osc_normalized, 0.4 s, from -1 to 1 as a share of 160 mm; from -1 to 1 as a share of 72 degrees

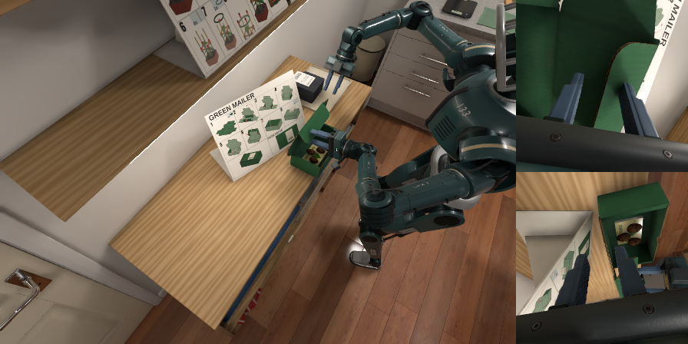R 508 -150 1053, 13 49 -86, -96 27 1, 31. L 518 76 1001, 94 -27 -21, 20 -5 98, 43. Base. Camera 496 814 1863, 17 -50 -85, -95 -32 0

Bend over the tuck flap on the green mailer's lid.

[0.000, 0.000, 0.000, 0.000, 0.000, 0.000, 0.44, -0.079, 0.027, 0.050, 0.003, 0.008, 0.000, 0.05, 0.000, 0.000, 0.000]
